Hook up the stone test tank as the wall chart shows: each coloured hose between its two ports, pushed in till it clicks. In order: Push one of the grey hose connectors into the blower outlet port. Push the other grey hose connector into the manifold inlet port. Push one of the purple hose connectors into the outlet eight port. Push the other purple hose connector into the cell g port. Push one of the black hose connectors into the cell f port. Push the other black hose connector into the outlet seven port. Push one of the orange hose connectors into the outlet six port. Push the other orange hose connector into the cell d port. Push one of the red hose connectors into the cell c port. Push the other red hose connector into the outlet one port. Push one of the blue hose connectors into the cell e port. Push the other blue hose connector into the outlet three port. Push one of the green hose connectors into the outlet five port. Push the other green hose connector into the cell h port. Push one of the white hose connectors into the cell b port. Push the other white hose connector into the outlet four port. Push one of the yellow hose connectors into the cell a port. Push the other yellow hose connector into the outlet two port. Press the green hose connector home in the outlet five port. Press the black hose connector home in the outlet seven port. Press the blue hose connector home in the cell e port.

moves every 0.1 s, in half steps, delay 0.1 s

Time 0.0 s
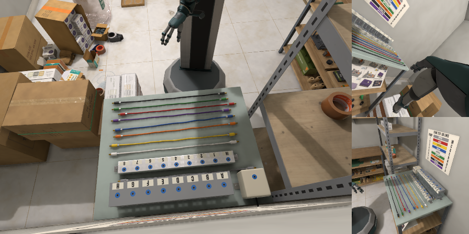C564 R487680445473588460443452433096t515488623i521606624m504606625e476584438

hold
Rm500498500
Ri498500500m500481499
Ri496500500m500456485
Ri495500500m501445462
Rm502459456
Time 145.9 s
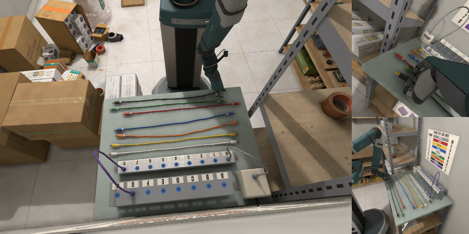C564 R544701380518598505519501402000t518536606i519553608m507545563e535564386

R472436467502488520500i501493496
R457432452497480526500
R448434444493482527500
R443440440486484523500
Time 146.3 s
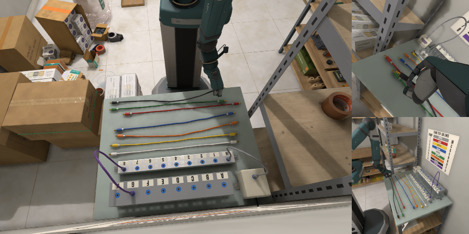C564 R537689372503600505528504404000t518536606i519553608m507545562e526549393

R437450435477486521500t500506497
R435462434467484522500
R433470434459482524500t501508497i502491495
R433476434456484529500t501509496i502490494
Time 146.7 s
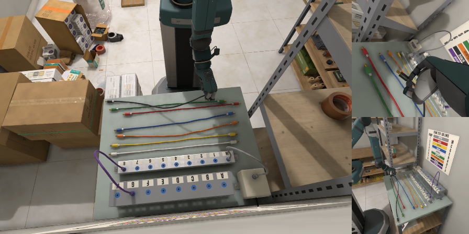C564 R524679358488598486539492408000t518536606i519553608m507545562e515541398

R432482432455486530500t501510495i501489493
R430484431458490533500t501512494i500488492
R427484430468490539500t501513493i501487491
R427484430475490543500
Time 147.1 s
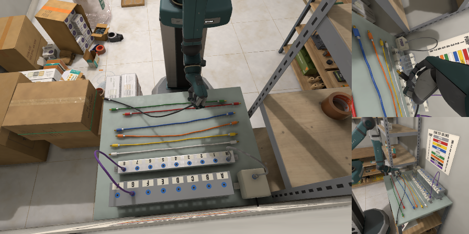C564 R509674343469584456552476418000t518537606i520553608m507545562e508546392

R429484429479488548500i502487491
R431486428481490549500
R431484428484492546500
R434484430487496541500
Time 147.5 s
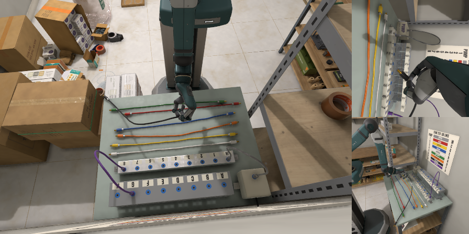C564 R494670327447562442565485426000t517537606i519553608m507545562e501550388

R433484428488498537500
R435486421490498536500
R446490414491496534500
R460492414491498528500
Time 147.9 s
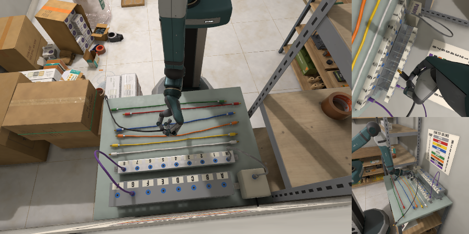C564 R479666310435541436569498428000t517537606i519553608m507545562e495555384

R472496419494500514500
R481500420
R485500421496500499500
R490502422496500499500
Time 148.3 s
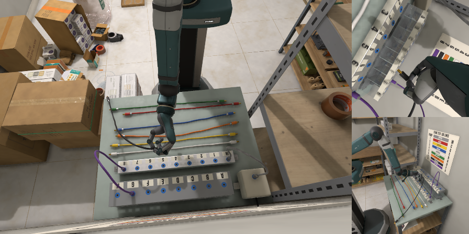C564 R472665290431531434569502428000t518537606i519553608m507545562e492563379

R492502421496500499500
R492502423
R491502428
R491502432
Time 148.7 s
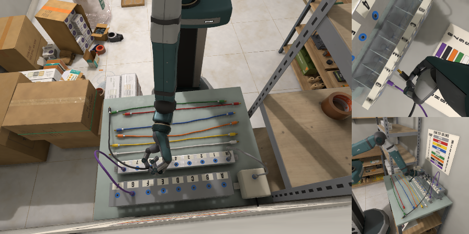C564 R470665276431529434569500428000t518537606i519553608m507545562e492570376

R491502432499500498500
R492504438
R495510447
R498510463500500500500
